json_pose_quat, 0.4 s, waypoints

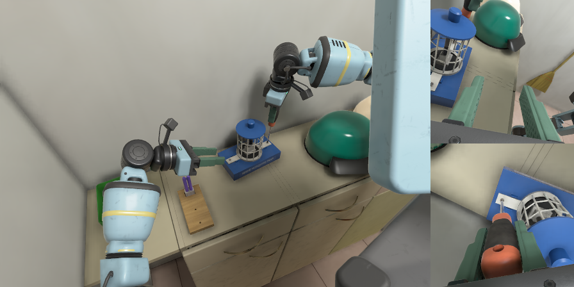R 592 -181 191, 10 -3 -99, -46 88 -7, 31. L 535 93 218, -23 -90 -36, -96 15 24, 44. Base. Camera 168 308 690, 61 -36 -71, -56 -83 -6
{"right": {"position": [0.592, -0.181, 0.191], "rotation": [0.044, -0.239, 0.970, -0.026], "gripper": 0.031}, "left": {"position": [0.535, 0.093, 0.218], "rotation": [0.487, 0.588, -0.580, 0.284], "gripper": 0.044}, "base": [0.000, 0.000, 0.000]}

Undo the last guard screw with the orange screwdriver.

{"right": {"position": [0.591, -0.183, 0.195], "rotation": [0.046, -0.092, 0.995, -0.015], "gripper": 0.000}, "left": {"rotation": [0.488, 0.588, -0.579, 0.285]}}
